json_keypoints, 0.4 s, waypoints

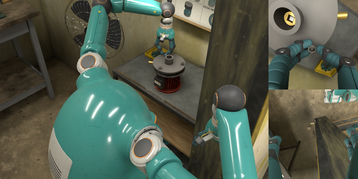R 182 -344 301, 0 0 -100, 0 100 0, 126, tips 0 -75 146, 12 74 147, -12 74 147. L 495 321 179, -1 1 -100, -60 80 1, 10, tips 0 14 146, 12 -10 148, -12 -15 147. Base. Camera -272 -660 1024, 38 64 -66, 85 -53 -3
{"right": {"points": [181.7, -344.4, 420.9, 181.9, -417.4, 300.8, 181.8, -271.3, 300.9], "thumb": [0.0, -74.9, 145.6], "index": [11.5, 73.6, 146.7], "middle": [-11.5, 73.6, 146.7]}, "left": {"points": [496.4, 319.8, 299.0, 486.4, 332.4, 179.2, 504.0, 308.7, 178.9], "thumb": [0.0, 14.1, 145.7], "index": [11.5, -10.0, 148.2], "middle": [-11.5, -15.0, 146.8]}, "base": [0.0, 0.0, 0.000]}

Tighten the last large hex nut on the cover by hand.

{"right": {"points": [182.4, -343.8, 420.8, 182.6, -416.9, 300.8, 182.5, -270.8, 300.9]}, "left": {"points": [497.1, 321.1, 299.0, 494.1, 332.0, 179.2, 498.3, 312.5, 178.9], "thumb": [0.0, 7.6, 143.4], "index": [11.5, -4.5, 145.2], "middle": [-11.5, -7.5, 144.8]}, "base": [-0.1, -0.1, 0.000]}
